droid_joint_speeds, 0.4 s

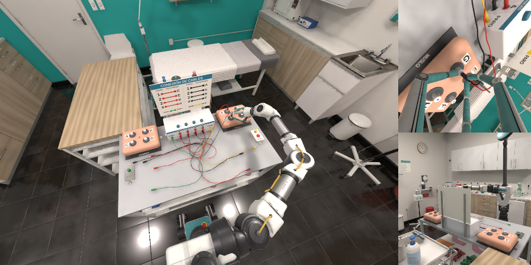R joints 102 67 -105 59 -54 50 138, 764 -493 129, 60 29 -74, 71 24 67, 23, tips 0 -26 199, 7 10 200, -8 12 201. Torso joints 262. Base. Camera 142 -28 974, 53 -15 -84, -27 -96 0

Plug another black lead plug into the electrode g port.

[-0.01, 0.01, 0.00, 0.01, 0.00, -0.01, 0.00, 0.95, 0.000, 0.000, 0.000, 0.012, 0.005, 0.001, -0.003, 0.002, 0.000, 0.000, 0.000, 0.000, 0.000]
